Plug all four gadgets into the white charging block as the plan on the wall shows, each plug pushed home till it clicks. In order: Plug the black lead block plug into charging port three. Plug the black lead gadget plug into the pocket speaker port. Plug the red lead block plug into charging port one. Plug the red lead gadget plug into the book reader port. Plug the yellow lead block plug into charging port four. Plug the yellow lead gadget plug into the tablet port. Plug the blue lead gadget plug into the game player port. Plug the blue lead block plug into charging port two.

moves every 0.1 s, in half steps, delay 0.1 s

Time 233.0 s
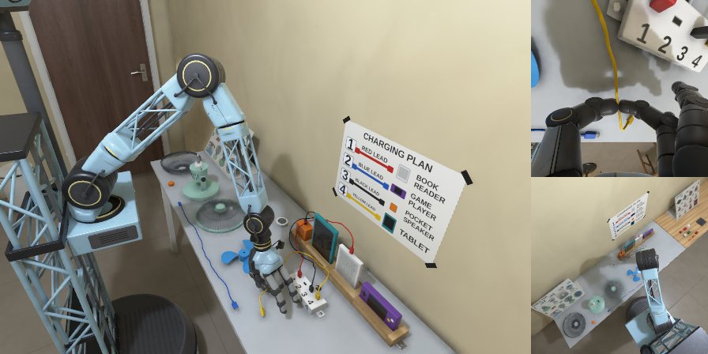C530 R508723434512597478570476433000t500486658i530595676m500507660r470594676e457554482

R517504523496502501500
R514504519496502501500
R509502512496500501500
hold
hold
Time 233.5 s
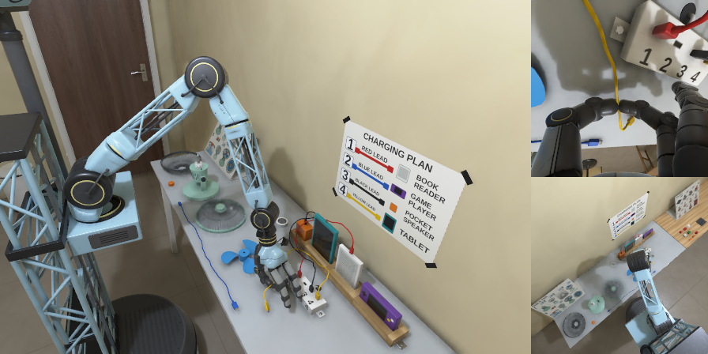C530 R511724439512596474570474433000t500486658i530595676m500507660r470594676e458557491

hold
hold
R496488491501506504500
R492478481502514508500
R487478476504518511500
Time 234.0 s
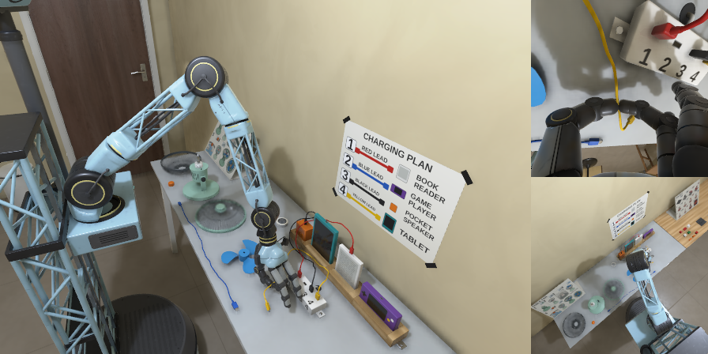C530 R511723438509596474568475431000t500487658i530595676m500507660r470594676e457556491

R484486473504518511500
R483498469502518510500
R482508473502516510500
R487520486500514510500
R493526495498510509500
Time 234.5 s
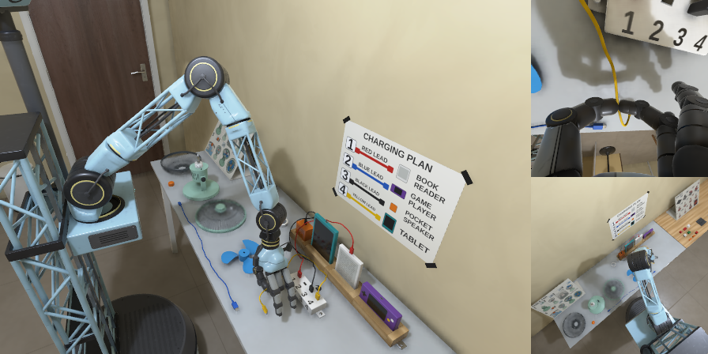C530 R506722431496597477558483420000t500486658i530595676m500508660r470594676e460559488

R497526507498506509500
R501524512497502507500
R505524513497500507500
R503522514
R504512507498500502500
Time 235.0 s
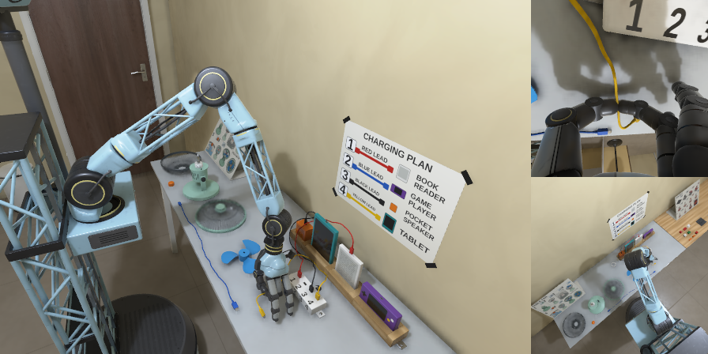C530 R506729433488596475556486418000t500486658i530595676m500506660r470594676e465567493

hold
R500502502
hold
hold
hold
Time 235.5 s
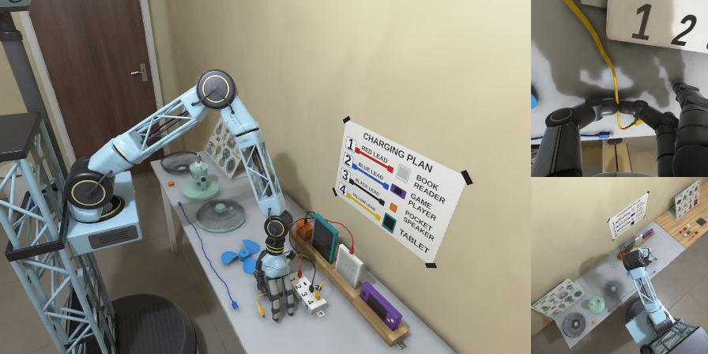C530 R506729433488596474555485418000t500486658i530596676m500506660r470594676e465568494

Ri500499500m500490494r500501500
Rt500502498i500506497m500498497r500510496
Rt500493499i500520488m500510499r500518490
Rt500488500i500524485m500517500r500522487
Rt500488500i500516489m500517501r500518487
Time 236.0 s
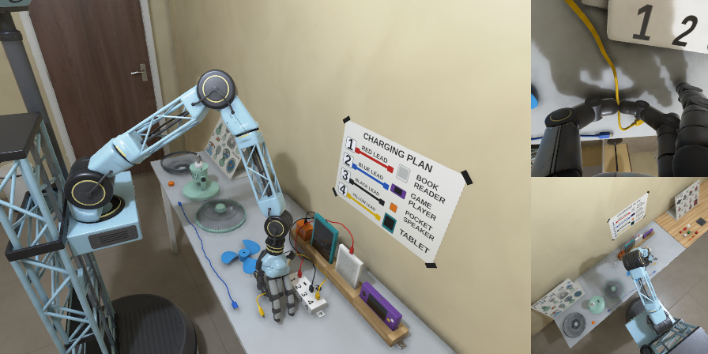C530 R506729433488596475556485418004t500483657i530609669m500511659r470608670e465568494

Ri500511491m500510501r500513490
Rt500497500m500503501r500505496
hold
Rr500503497
hold
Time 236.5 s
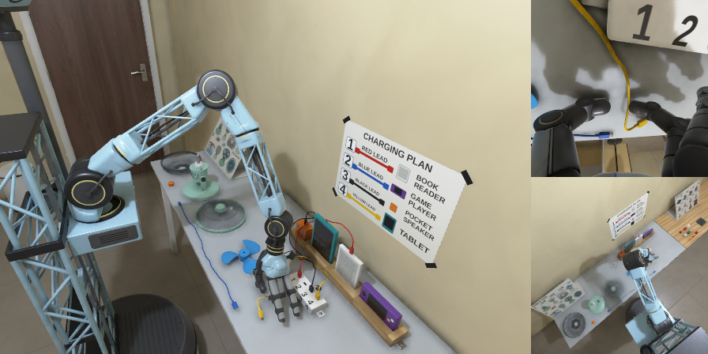C530 R506729433488596475556485418026t500474657i530624657m500524660r470623658e465568494

hold
hold
R500496500
R500484500
R498474500500498500500
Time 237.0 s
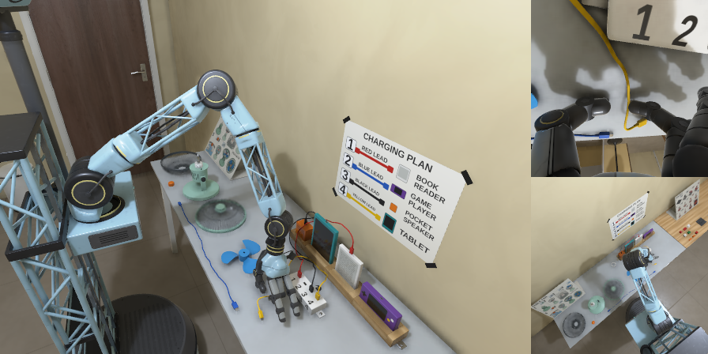C530 R506729433488596475556486418026t500474658i530624657m500524660r470625657e464567494

R494468499498488502500
R492468500497476503500
R489474498495470503500
R485478497493466506500
R485482499491464506500
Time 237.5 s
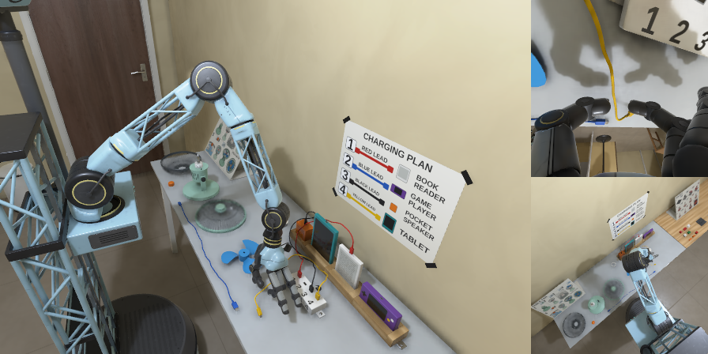C530 R504721433491595470570485430026t500474658i530624657m500524660r470625657e459560497

R485482499489466506500
R488482501491468506500
R487484499491470506500
R487488499491476506500
R492490500493482506500
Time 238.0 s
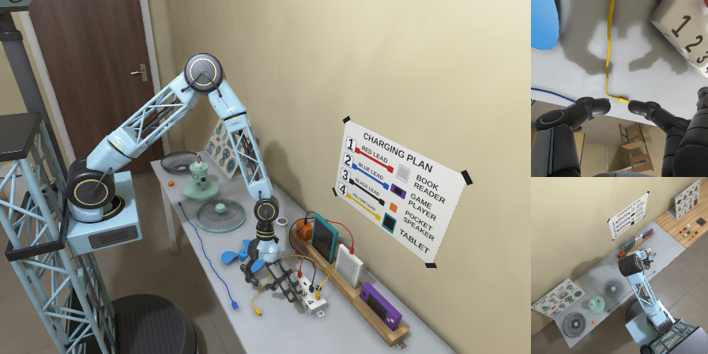C530 R500716432496592461589485456026t500474658i530624657m500524660r470625657e454557504

R496492499495488505500
R495496497497492503500
hold
R500500502500498500500
hold
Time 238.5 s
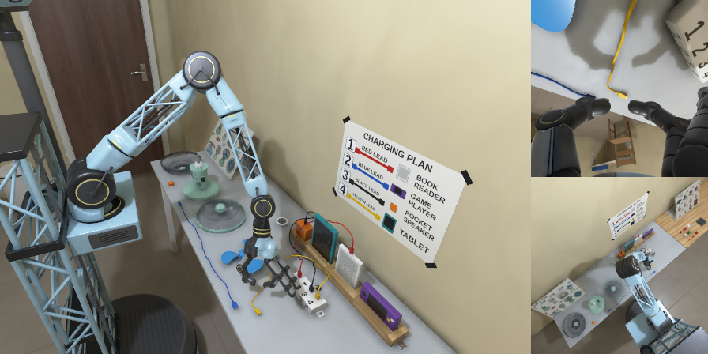C530 R499715432498590457592486465026t500474658i530624657m500524660r470625657e453557506

R500500500
hold
hold
R497502497500492500500
R496504491500480500500
R493504485500472500500
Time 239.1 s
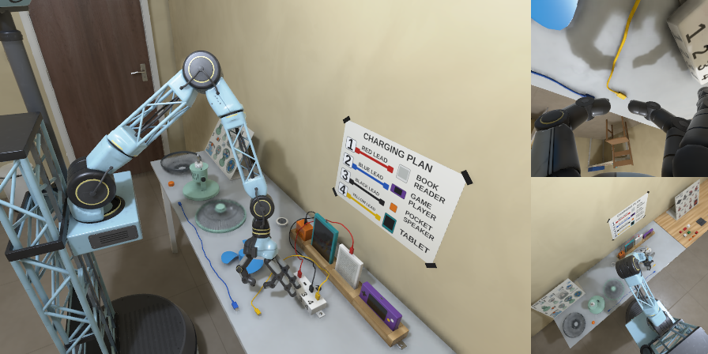C530 R499716431501590457595486472026t500474658i530624657m500524660r470625657e453556505

R490506484500466498500
R490506484500464498500
R490506484498464498500
R490508484496464499500
R488508484496464499500
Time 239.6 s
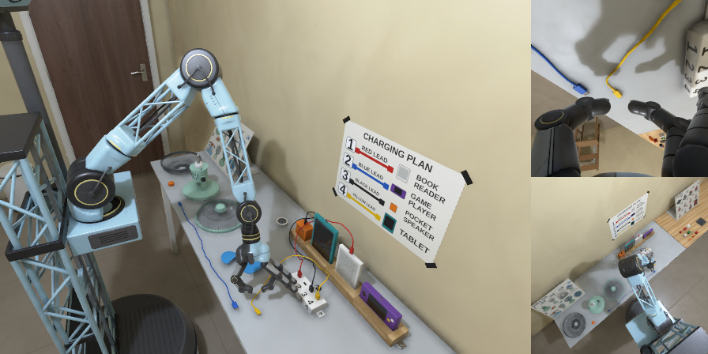C530 R497717427515590458599485505026t500474658i530624657m500524660r470625657e452555502

R490508484493464497500
R490508484493464497500
R491508488493468497500
R491506486491472498500
R491506488491476498500
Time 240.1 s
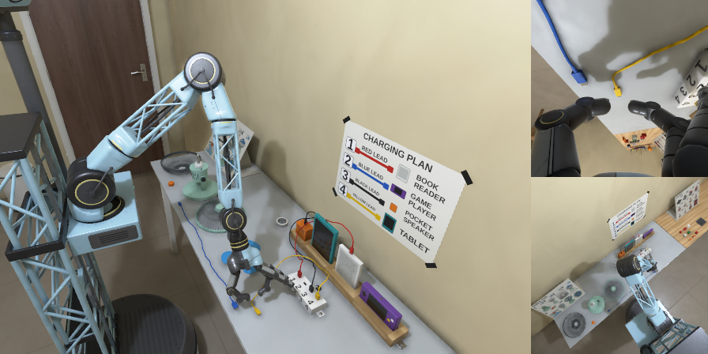C530 R495719423530587460592485536026t500474658i530624657m500524660r470625657e455560506

R494504493494480499500
R496502493496488499500
R499502494498494498500
hold
R500500498500498500500
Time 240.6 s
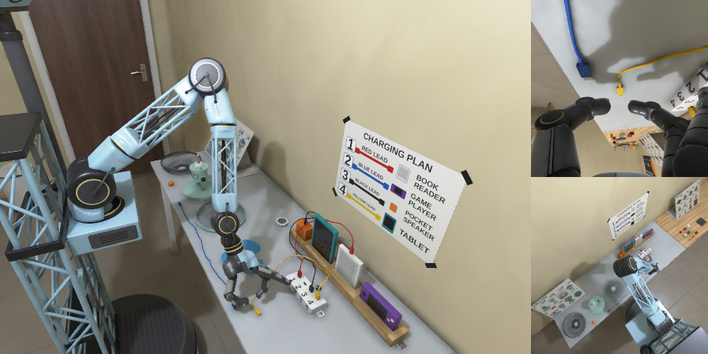C530 R494720422535585460587486546026t500474658i530624657m500524660r470625657e456563509

hold
hold
hold
R510516490500496500500
R522532477500490500500
R527542474500488500500
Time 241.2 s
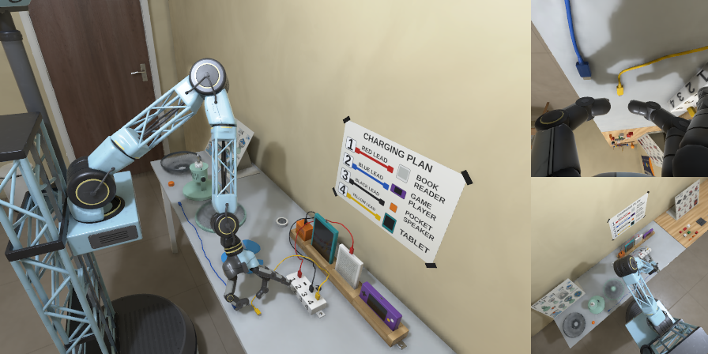C530 R496722420536585461586486549026t500474658i530624657m500524660r470625657e460567507

R524540479500490500500
R514532487500492500500
R505524493
R502514498
R502512502
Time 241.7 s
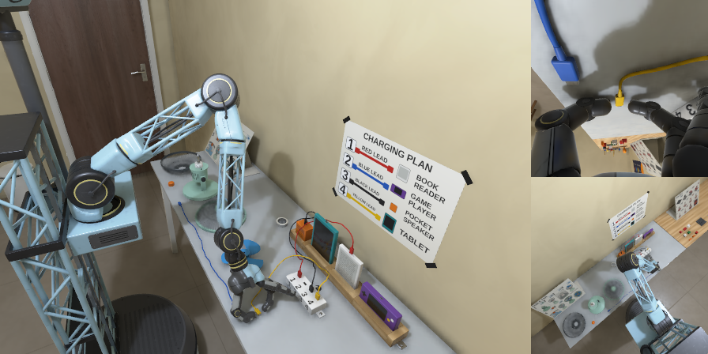C530 R500730416538585463583487555024t500476655i530624657m500524660r470625657e466574504

Rt500498504
Rt500497505
hold
Rt500495506
R505510503t500497505m500498500
Rt500502503m500495500
R507510505m500495500
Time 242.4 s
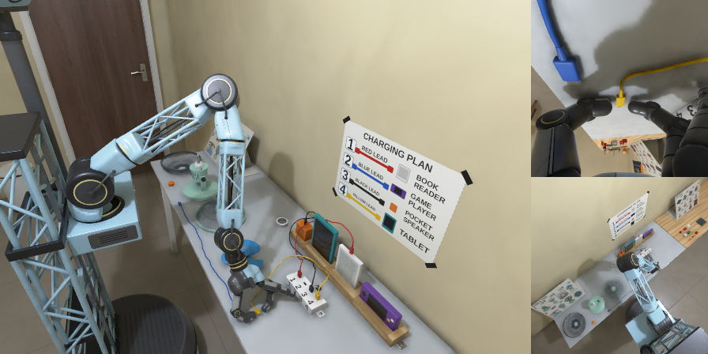C530 R500730416537585463583488555023t500477656i530624657m500523660r470625657e466574503

R509510506t500502502m500495500
R512510508t500502502m500495500
Rm500495500
Rm500495500
Rt500502503m500495500
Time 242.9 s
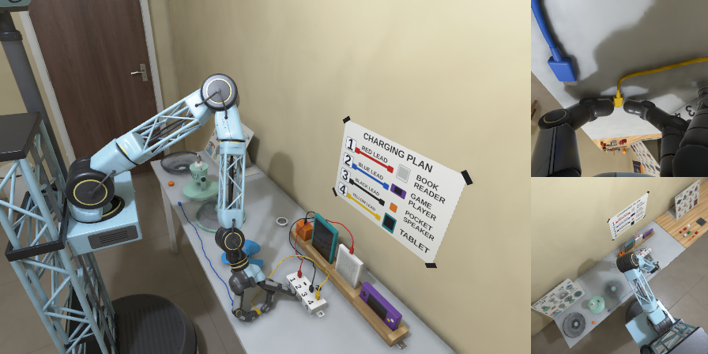C530 R500730416537585463583488555012t500480655i530624657m500515660r470625657e466574504

Rt500499503m500499500
Rt500499502i500499501m500497498r500499501
Rt500501500i500496503m500494496r500494505
R505508503t500503500i500493506m500492495r500493506
R505504503t500505499i500492506m500490494r500492506
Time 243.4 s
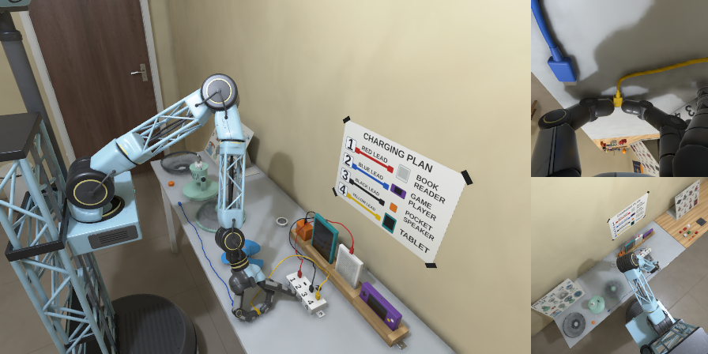C530 R501730416537585463583487555009t500480655i530622659m500512660r470621660e466574504

R505498503i500492506m500490495r500492506
R504490501t500507498i500492506m500489495r500492506
R502484500t500506498i500492505m500491496r500492505
R500478500t500504499i500492505m500495498r500492505
R500474502t500503499i500492505m500496498r500492505
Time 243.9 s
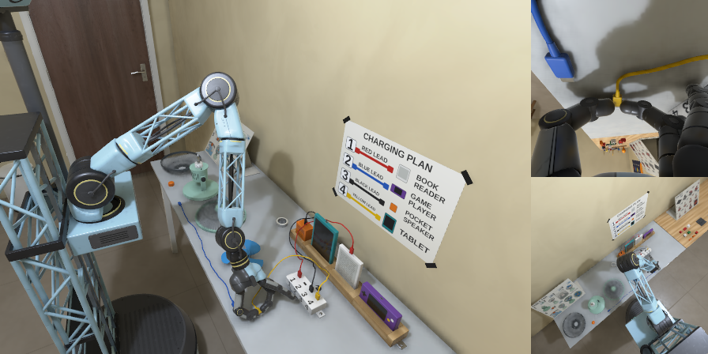C530 R501728416538585464583486555007t500481656i530609668m500511660r470609669e464571503

R500470500i500493504m500496498r500492505
R498470500t500504499i500493504m500495498r500492504
R500476500i500493504r500494503
R500482500
Ri500496502r500497501
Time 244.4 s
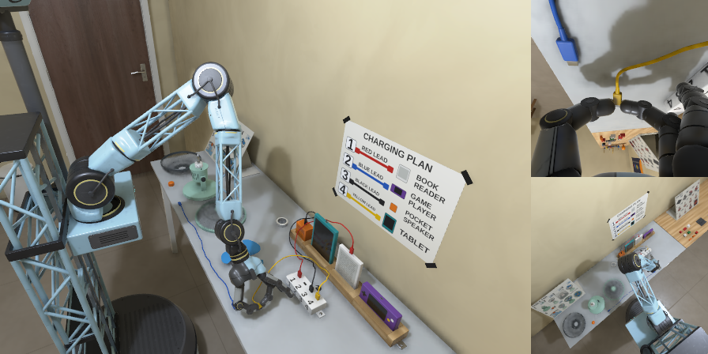C530 R501721417538585464583486555007t500481657i530599674m500511660r470598675e460563501

hold
hold
R500500500
R500504500
R500516500
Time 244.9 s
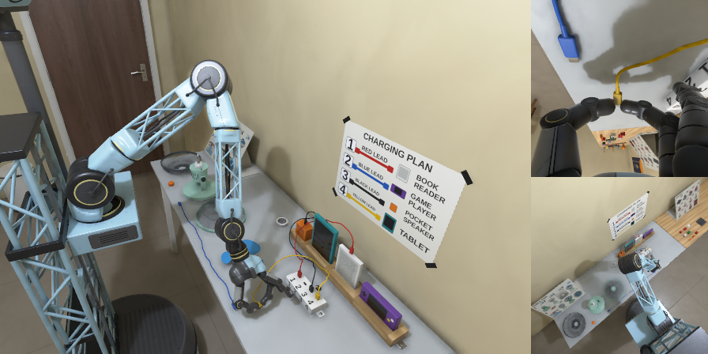C530 R501720416538585464583486555007t500481657i530596675m500511660r470595676e460563501

R500528500
R500532500
R500530500
R500526500
R498520500
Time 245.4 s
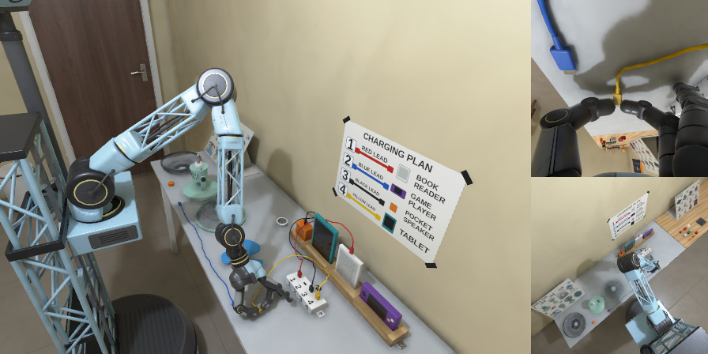C530 R501727416538585464583486555007t500481657i530596675m500511660r470595676e464571503

R500518500500500500500t500505497i500498501m500494498
R500520502m500493498
Rt500506496i500496502m500492496
Rt500505498m500488493r500499500
Rt500506497m500487492
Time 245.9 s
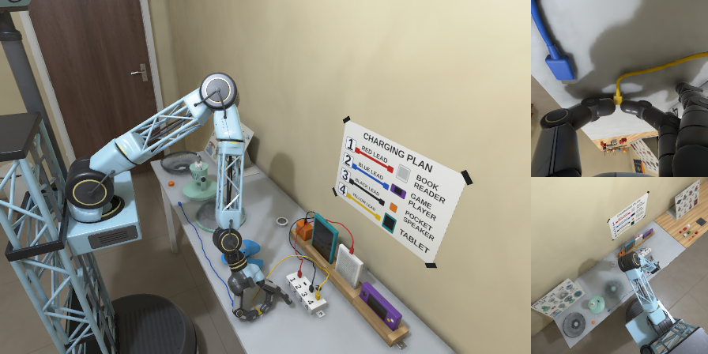C530 R501729416541585466582482554006t500482657i530599674m500511661r470595676e466572501

Rm500486492
R502512502t500504498i500497502m500491495
Rt500501500i500499500m500498499
R503512503t500499500i500499500m500501500
Ri500499500
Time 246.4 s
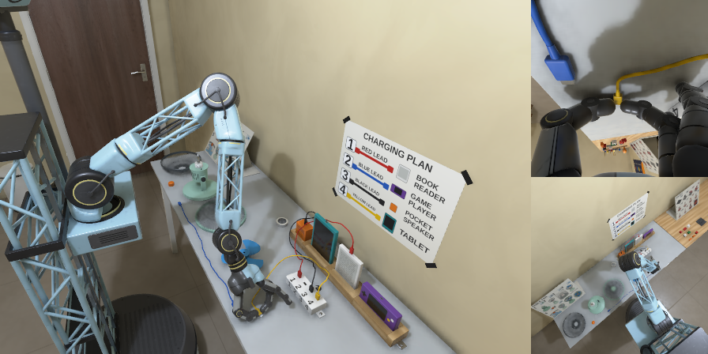C530 R501729416541585466582482554007t500482657i530600673m500511661r470594676e466572501

Rt500498500i500499501m500501500
Rt500498500m500501500
Rt500496500i500499501m500504500r500502499
Rt500491501i500505498m500510499r500512494
Rt500491502i500513492m500508499r500522488
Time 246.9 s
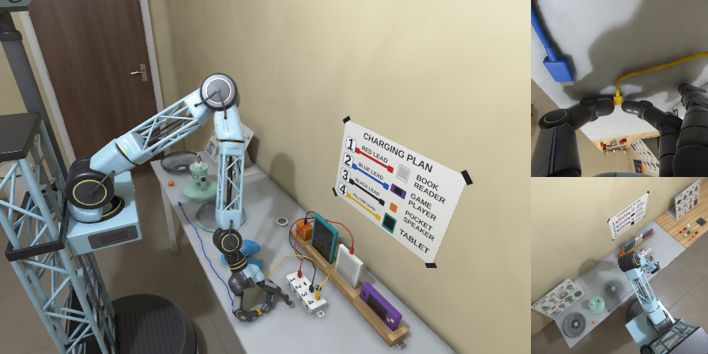C530 R501730416541585466582482554013t500479657i530603672m500515661r470596675e466573501

Rt500491502i500515491
Ri500517488r500513491
Rt500492503i500511491r500510492
Rt500492504i500504496r500508494
Rt500492505i500503498r500505496
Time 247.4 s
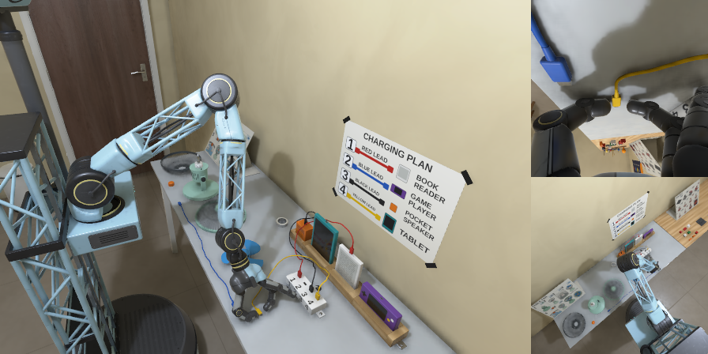C530 R502730417538585464583486555024t500474655i530623659m500522660r470621660e466574503

Ri500504496r500502498
R498504498i500502498
R498504498t500493506i500501499
R495504503
R493506508
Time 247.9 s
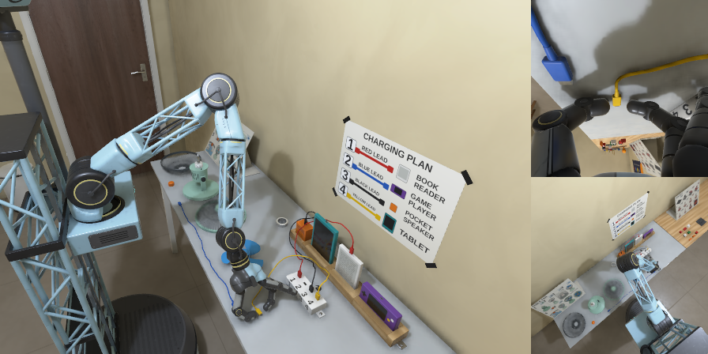C530 R501730417538585464583487555026t500473657i530625657m500522660r470624657e465573504

R492508510
R492508510
R493512508t500495504
R495514505
Rt500496504
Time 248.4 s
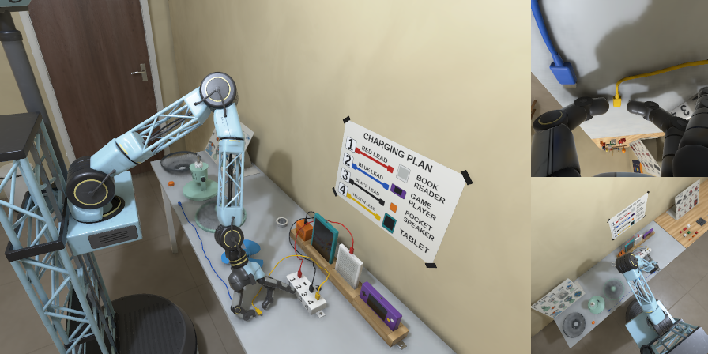C530 R500729418538585463583487555026t500472658i530625657m500522660r470624657e465573506

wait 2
Rt500501502m500497500
Rt500505500m500495499
Rm500495500
Rt500504500m500495500
Rt500503501m500495500
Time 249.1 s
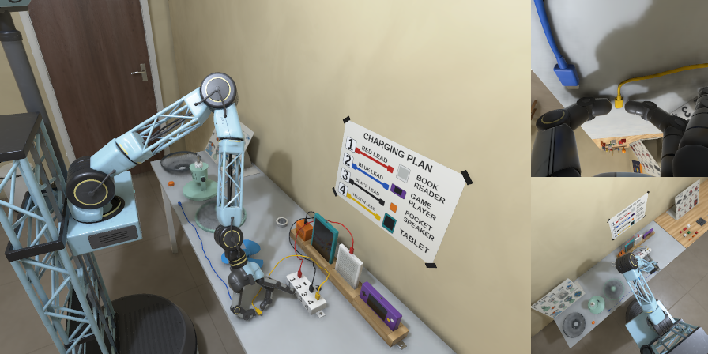C530 R499730418537585463583487555017t500477657i530625657m500517660r470624657e465574506

R503508503m500495500
Rt500503502m500495500
Rt500503502m500495500
Rt500500502m500499500
Rt500500501i500499501m500497498r500499501
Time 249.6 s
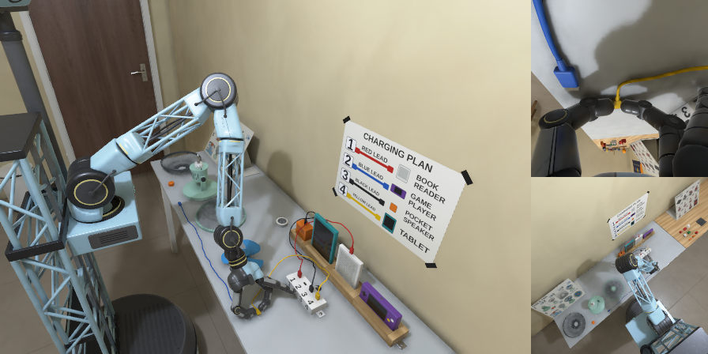C530 R499730419538585463583487555008t500480657i530625657m500511661r470624657e465573506

Rt500501499i500494505m500495496r500495504
Rt500501500i500493506m500495497r500493506
Rt500502500i500492506m500495498r500493506
Ri500492506r500493505
R503506503i500492506r500492506
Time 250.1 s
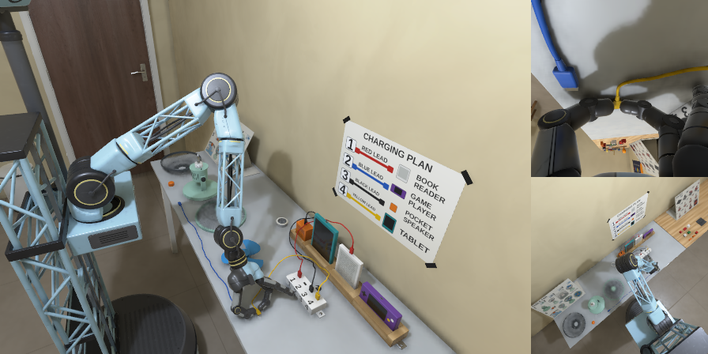C530 R499730419538585464583487555008t500480656i530617663m500510660r470617663e465574506

Ri500493505r500493505
hold
hold
R500502500t500503500
R500496500i500497502r500501499
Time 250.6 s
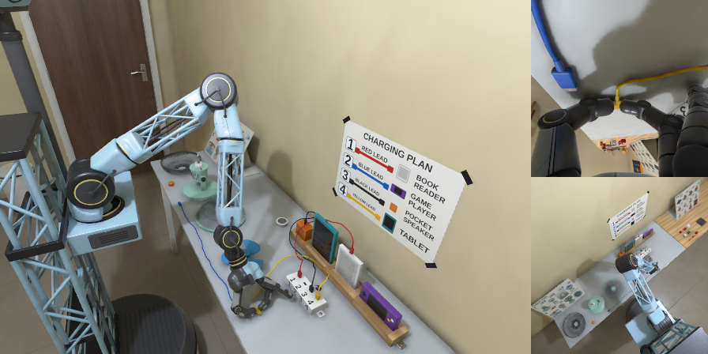C530 R500730419538585464583486555007t500479656i530613666m500510660r470610669e465573506

R500490500i500499500m500495498r500503498
R500484500t500504499i500501499m500495498
R500478500t500505498i500501500m500494497r500501499
R500472500t500506498i500495503m500493497r500495503
R500470500i500492505m500492496r500492505
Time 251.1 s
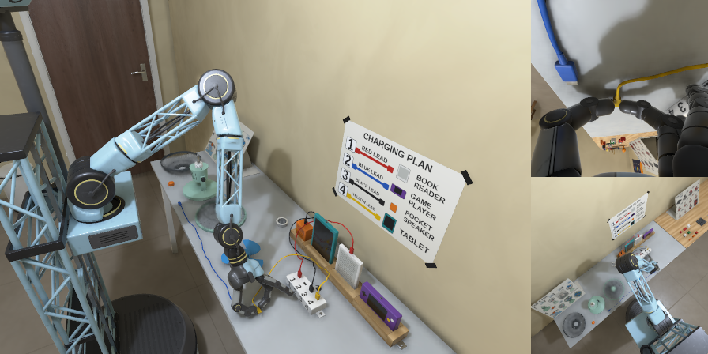C530 R500726419538585464583486555006t500480658i530613667m500510660r470611667e462568505

R500472500i500492505r500492505
R500476500i500492505r500492505
R500482500i500492504r500492504
R500490500
Ri500496502r500496502
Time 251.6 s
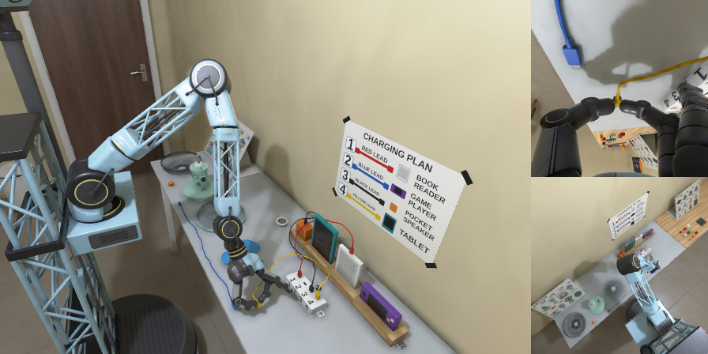C530 R500719419538585464583486555006t500481658i530599674m500510661r470599674e458562503

Ri500497501r500497501
hold
R500498500e498500500
R503488503509504502500e487470468
R506476507518506506500e472434418
R507470503518508506500t500506497e465424395
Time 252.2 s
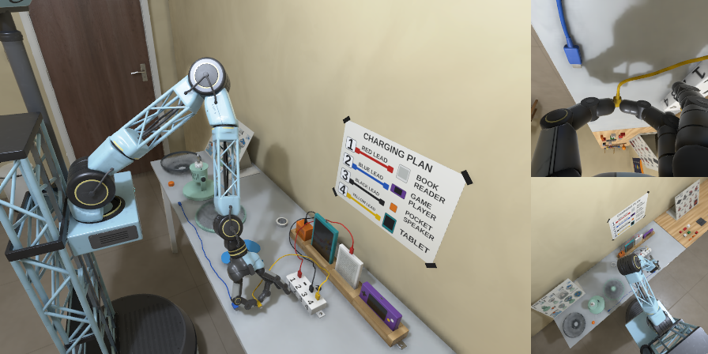C530 R500718420536587467584485552006t500481658i530595676m500510661r470595676e455556496

R507476503513506505500t500507496m500490495e469438404
R505480505511504504500t500505497i500499501m500492496r500499501e472452416
R503482503513504503500m500493496e472458418
R502484502513504503500t500506496m500491495e470462416
R504482501511504504500t500507496m500490495
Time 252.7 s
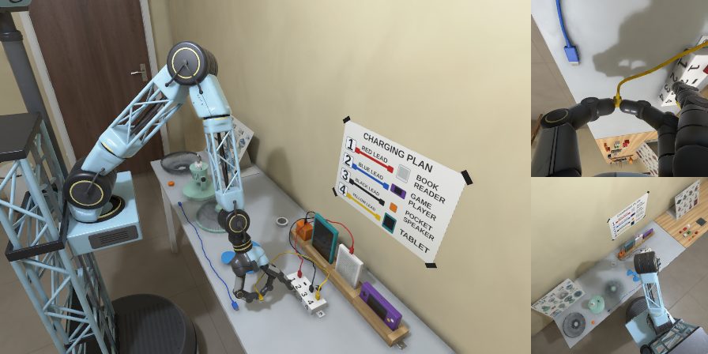C530 R501712421531592476587483546006t500481658i530595676m500510661r470594677e448543475

R505484503511504504500t500506496m500491495
R505482503511506504500t500505497m500492496
R505482503511506504500
R505484505511504504500t500506496m500491495
R505484503511504504500t500507496m500489494
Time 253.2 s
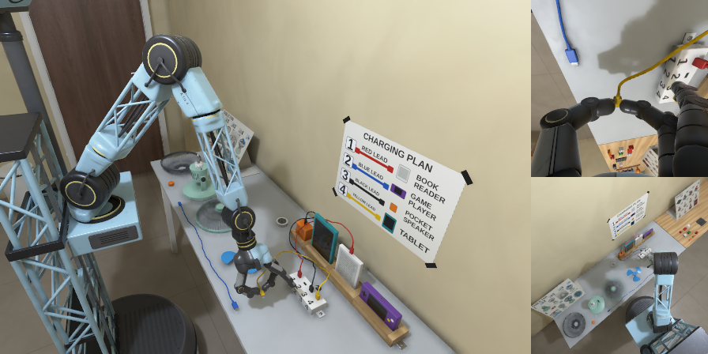C530 R502708422527595482590482540006t500481658i530594677m500510661r470594677e440537454

R505484503511506502500t500508495m500488493
R505484503513506501500t500509495m500486492
R503482505513504501500t500507496m500490494
R505482503511504504500m500489494e473496440
R503484505511506504500e477498452
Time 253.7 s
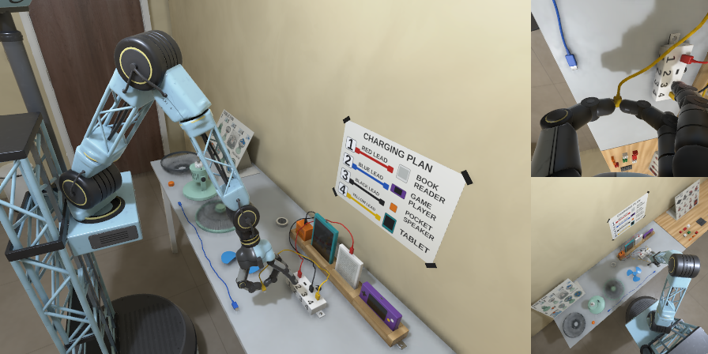C530 R503703423524597490592481534006t500481658i530594677m500510661r470594677e432534437

R506484507513506503500t500505497m500492496e475500448
R508476507517508503500e467500442
R510468508521512504500t500506496m500491495e464500438
R513464512523514503500t500507496m500489494e465502442
R515462513525516503500t500508495m500487492e466504444
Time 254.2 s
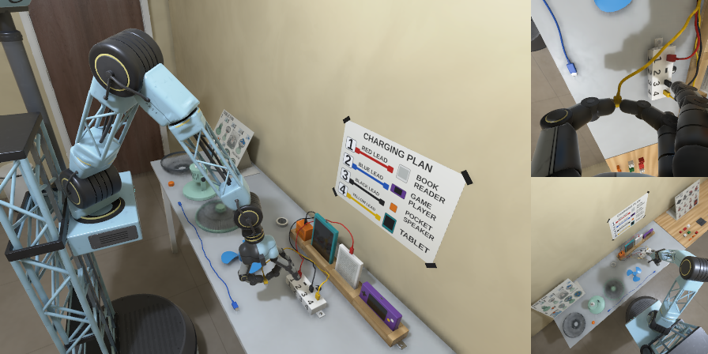C530 R505696426520598502595480524006t500481658i530594677m500510661r470594677e424534424

R518456517529520504500t500509495m500486492e462508438
R523450520533524503500m500485491e462510437
R525448523537526500500e460512437
R526446527538528498500e460512439
R528446527540530496500
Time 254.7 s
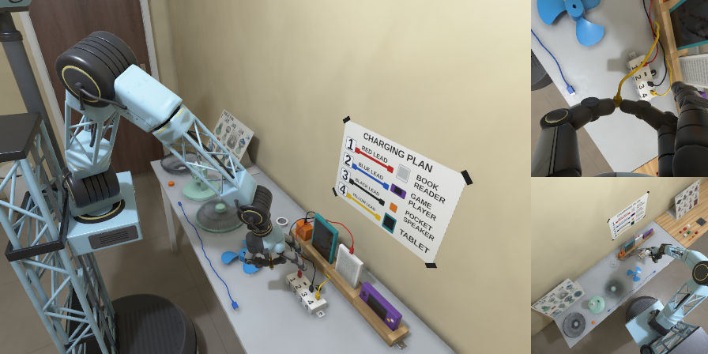C530 R511683432521595525598479497006t500481658i530594677m500510661r470594677e414535410

R531452528540532494500
R533456530537532492500
R534458534535532493500
R535464538535534493500
R535470542535536491500
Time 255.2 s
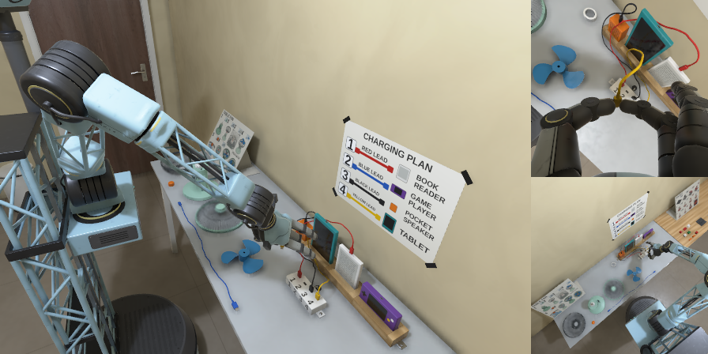C530 R520670441537581545590480462006t500481658i530594677m500510661r470594677e407539397

R539476547533536491500
R539482549530538489500
R540490555528538488500
R540496555526540488500
R538504555522538489500
